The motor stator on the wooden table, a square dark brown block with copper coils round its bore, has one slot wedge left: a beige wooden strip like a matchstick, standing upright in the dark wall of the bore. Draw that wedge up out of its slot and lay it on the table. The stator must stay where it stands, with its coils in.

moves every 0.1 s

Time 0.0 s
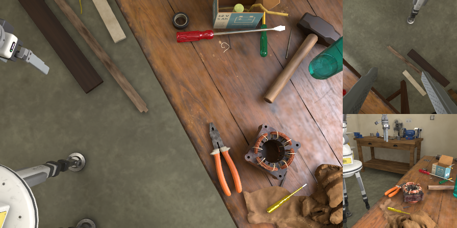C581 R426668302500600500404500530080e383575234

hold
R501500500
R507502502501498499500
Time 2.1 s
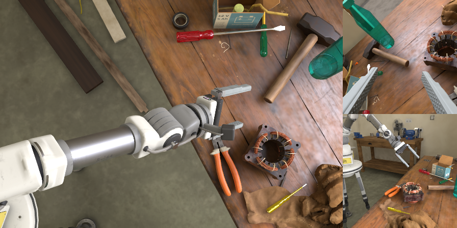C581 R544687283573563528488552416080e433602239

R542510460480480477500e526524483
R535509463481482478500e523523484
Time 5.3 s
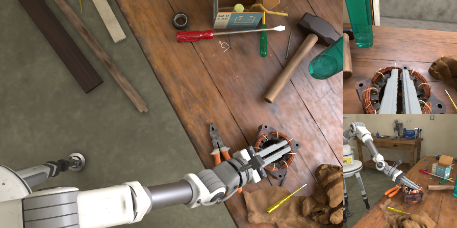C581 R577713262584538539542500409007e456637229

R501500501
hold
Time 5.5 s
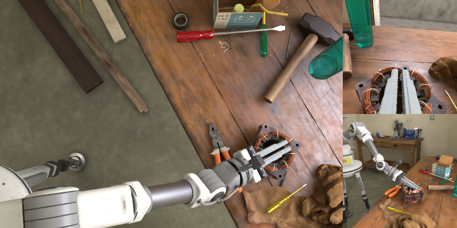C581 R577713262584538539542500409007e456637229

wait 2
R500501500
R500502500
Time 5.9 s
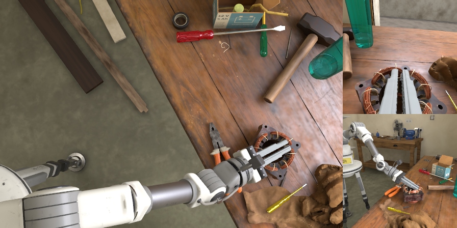C581 R577713262584537539542500409007e456637229

R500503500
R500504500
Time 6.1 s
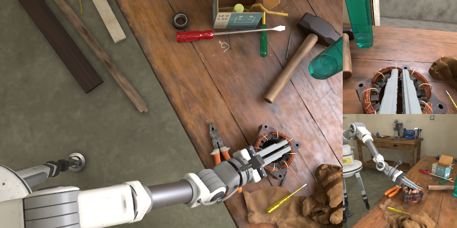C581 R577714262584537539542500409007e456638230

R500504500
R501504500
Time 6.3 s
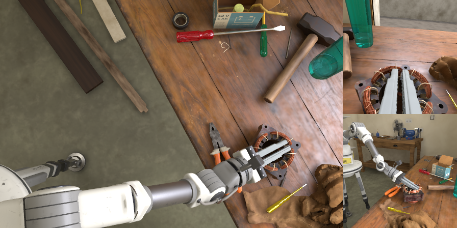C581 R577714262584537539542500409007e456638230

R501504500
hold
hold
R501505500
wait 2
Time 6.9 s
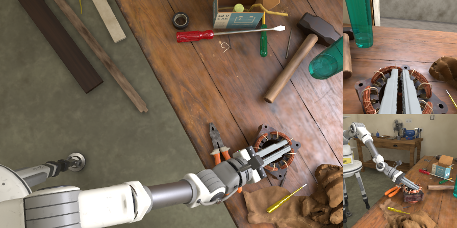C581 R577714262584537539542500409007e456638230

R501505500500500501493
hold
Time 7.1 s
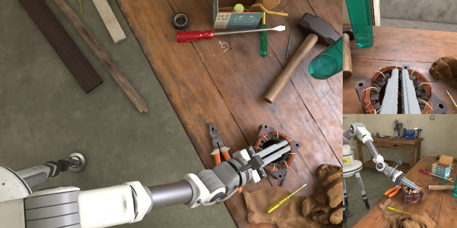C581 R577714262584537540542500409004e456638229

hold
hold
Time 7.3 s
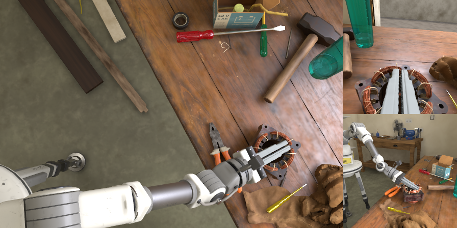C581 R577714262584537540542500409003e456638229

R501504500
R501502500
R500500500
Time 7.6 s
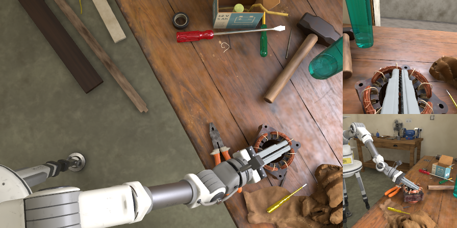C581 R577714262584537539542500409003e456638229

R500497500
R501495500
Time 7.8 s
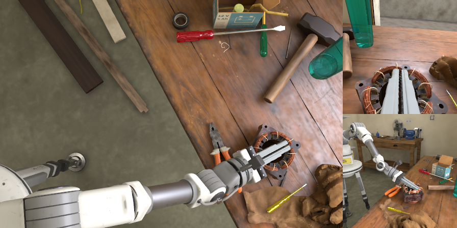C581 R577714262584538539542500409003e456638229

R501492500
R500490500
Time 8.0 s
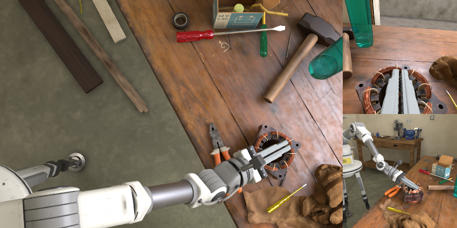C581 R577713262584538539542500409000e456637229

R499492500
R499498500
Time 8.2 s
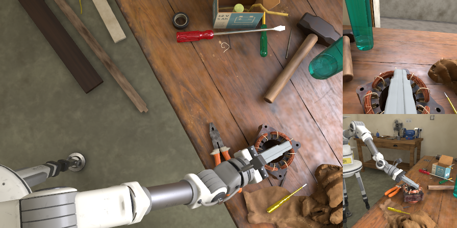C581 R577711262584537539542500409000e455636229

R500499500
hold
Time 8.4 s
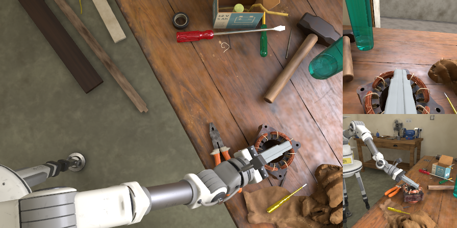C581 R577711262584537539542500409000e455635229

R500500500500500500510
hold
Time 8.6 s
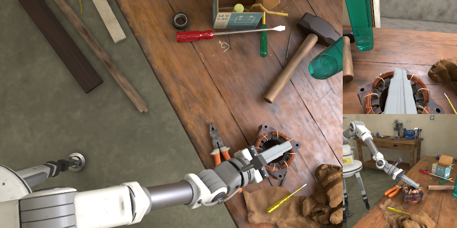C581 R577710262584537539542500409005e455635229

hold
R500503500
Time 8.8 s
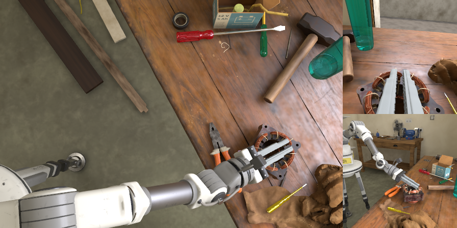C581 R577711262584537539542500409010e455635229

R500506500
R501507500
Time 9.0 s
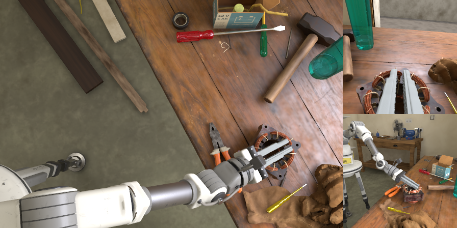C581 R577712262584537539542500409010e456636229

R501505500
R500503500
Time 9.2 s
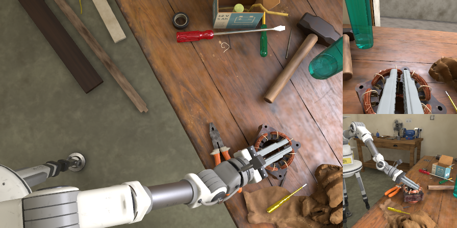C581 R577713262584538539542500409010e456637229

R500501500
hold
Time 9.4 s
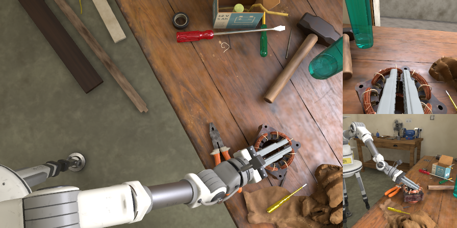C581 R577713262584537539542500409010e456637230

hold
R500500500500500500503
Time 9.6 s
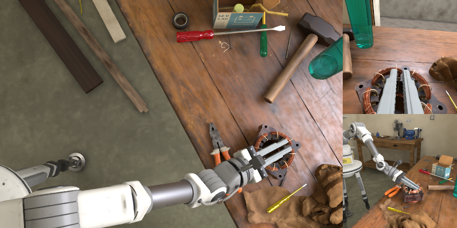C581 R577713262584537539542500409011e456637230

R500500500500500500503
R500500500500500500495
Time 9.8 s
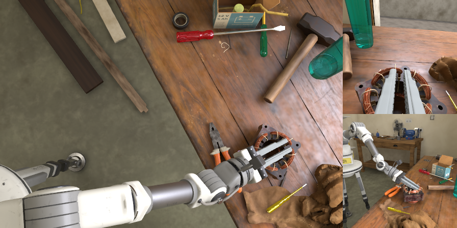C581 R577713262584537539542500409007e456637230

hold
hold
R500501500
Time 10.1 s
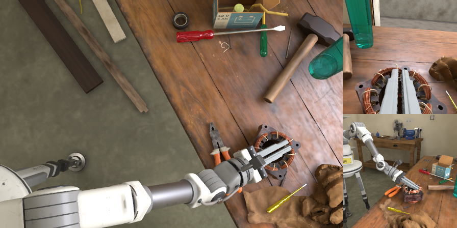C581 R577713262584537539542500409006e456637230

R500503500
R499504500
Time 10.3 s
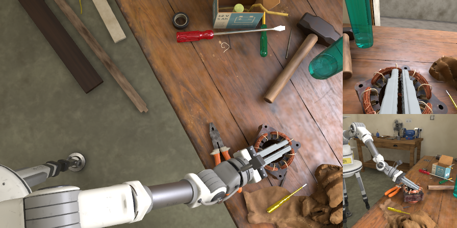C581 R577714262584537539542500409005e456638230

R499506499
R499507499
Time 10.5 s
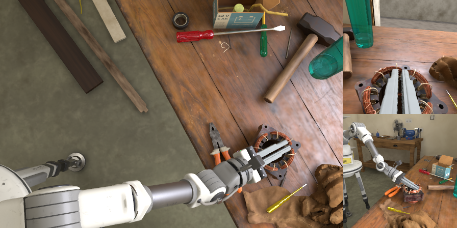C581 R577714262584537540542500409005e456638230

R499508499
R499509499
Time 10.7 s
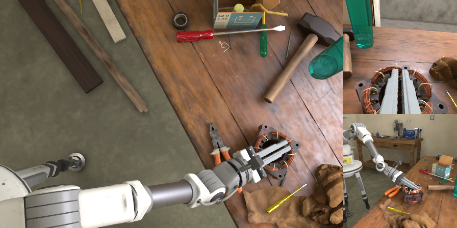C581 R577714262584536540542500409005e456638230

hold
hold
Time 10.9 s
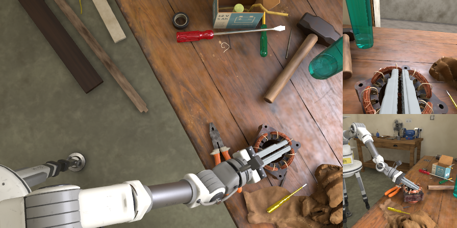C581 R577714262585536540542500409005e456639230

R499509499499500502495
hold
